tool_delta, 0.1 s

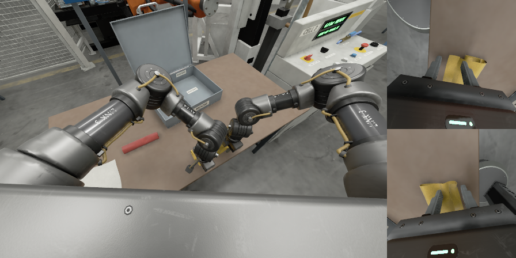R 170 652 296, -7 100 7, 50 9 -86, 44. L 41 652 209, -3 100 8, -51 -9 86, 47. Base. Head 2 58. Camera 1492, 0 85 53, 100 0 0

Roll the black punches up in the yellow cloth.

R500500500 L500500500 B500500500 E501500
